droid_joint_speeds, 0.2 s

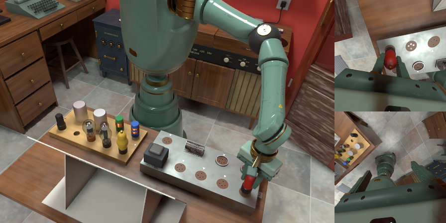R joints 135 41 -97 104 -101 126 -160, 397 -185 465, 0 0 -100, 0 -100 0, 110. L joints 98 95 -125 60 128 -73 -18, 235 744 95, 1 1 -100, 3 -100 -1, 31. Torso joints 368. Base. Camera 761 914 768, -51 -55 -66, -76 65 6

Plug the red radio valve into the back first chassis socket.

[0.00, -0.01, 0.00, -0.01, 0.00, 0.00, -0.01, 0.00, -0.08, -0.09, -0.09, -0.08, 0.12, 0.13, -0.11, 0.79, -0.001, 0.000, 0.000, 0.00]
